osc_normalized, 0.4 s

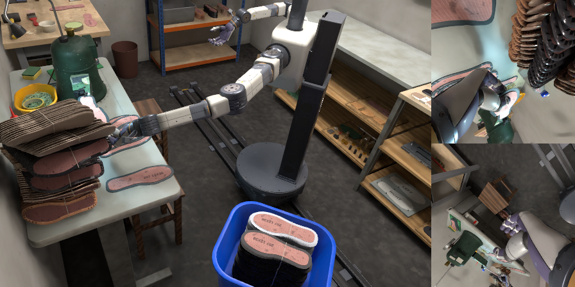R 551 -151 925, 53 85 2, 13 -6 -99, 47, tips 15 16 124, 21 78 126, 4 78 126, -13 78 122, -28 80 109. L 518 833 904, 99 5 12, -11 -12 99, 0, tips 16 -35 124, 21 -50 125, 5 -48 126, -13 -47 122, -28 -49 109. Base. Camera -267 1540 1706, 30 -70 -65, -89 -45 6

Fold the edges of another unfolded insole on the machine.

[0.000, 0.000, 0.000, 0.000, 0.000, 0.000, 0.02, 0.000, 0.000, 0.000, 0.000, 0.000, 0.000, 0.000, 0.000, 0.000, 0.000, 0.000, 0.000, 0.000, 0.000, 0.000, 0.000, 0.000, 0.000, 0.000, 0.000, 0.000, 1.00, 0.000, 0.000, 0.000, 0.000, 0.000, 0.000, 0.000, 0.000, 0.000, 0.000, 0.000, 0.000, 0.000, 0.000, 0.000, 0.000, 0.000, 0.000]
